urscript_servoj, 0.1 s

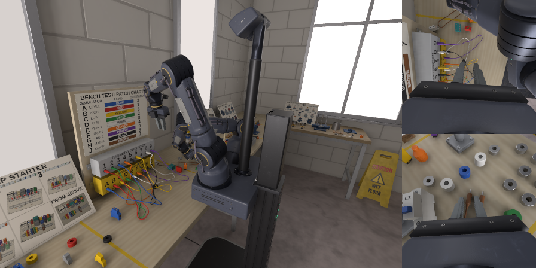R joints -37 95 -62 88 24 58 120, 397 -276 21, -43 -54 -72, -78 62 0, 24. L joints -9 17 13 98 -9 68 -64, 419 90 364, -1 -26 -97, -100 0 1, 21. Torso joints 584. Base. Camera -271 877 679, 47 -83 -32, -86 -50 4
servoj([-0.6536, 1.6654, -1.0866, 1.5378, 0.4208, 1.0056, 2.0943]) # right
rq_move(199) # right
servoj([-0.1657, 0.2952, 0.2222, 1.7140, -0.1606, 1.1810, -1.1218]) # left
rq_move(207) # left
set_torso([0.584])
set_base([0.000, 0.000, 0.0000])

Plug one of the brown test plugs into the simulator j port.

servoj([-0.6453, 1.6704, -1.0816, 1.5466, 0.4254, 0.9844, 2.0898]) # right
